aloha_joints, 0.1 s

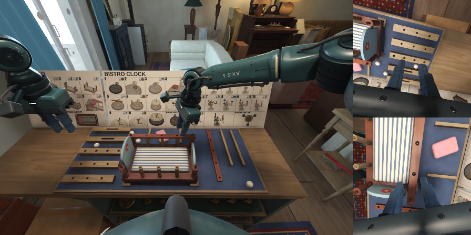R joints 107 14 -121 82 -58 60 -54, 493 -19 166, -6 19 -98, 95 32 0, 32. L joints 117 70 -108 113 101 -94 41, 401 329 266, 0 0 -100, 0 100 0, 28. Torso joints 484. Base. Head 0 41. Camera 113 0 560, 75 0 -66, 0 -100 0
[2.041, 1.220, -1.878, 1.965, 1.766, -1.632, 0.723, 0.25, 1.865, 0.247, -2.108, 1.425, -1.015, 1.050, -0.948, 0.29, 0.484, 0.000, 0.000, 0.000, -0.001, 0.721]

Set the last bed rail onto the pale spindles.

[2.040, 1.220, -1.878, 1.965, 1.765, -1.632, 0.723, 0.25, 1.864, 0.275, -2.103, 1.429, -1.029, 1.105, -1.117, 0.29, 0.484, 0.000, 0.000, 0.000, -0.003, 0.719]
